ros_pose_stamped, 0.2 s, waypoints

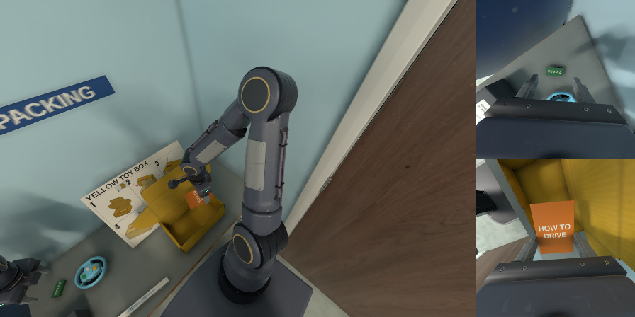R 362 -250 195, 7 -2 -100, 95 -30 7, 73. L 589 320 103, 11 13 -98, 77 -64 0, 70. Base. Camera 22 -61 828, 41 -51 -75, -78 -62 0
right_pose: {position: {x: 0.3621, y: -0.2500, z: 0.1954}, orientation: {x: 0.807, y: 0.590, z: 0.021, w: 0.029}}
right_gripper: {position: 0.0728}
left_pose: {position: {x: 0.5893, y: 0.3197, z: 0.1025}, orientation: {x: -0.903, y: -0.421, z: -0.080, w: 0.037}}
left_gripper: {position: 0.0701}
base: {forward: 0.0000, left: 0.0000, turn_left: 0.000}

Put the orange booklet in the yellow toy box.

right_pose: {position: {x: 0.3769, y: -0.2034, z: 0.1567}, orientation: {x: 0.763, y: 0.645, z: 0.027, w: 0.031}}
right_gripper: {position: 0.0638}
left_pose: {position: {x: 0.5894, y: 0.3198, z: 0.1023}, orientation: {x: -0.903, y: -0.421, z: -0.080, w: 0.037}}
base: {forward: 0.0001, left: 0.0000, turn_left: 0.000}
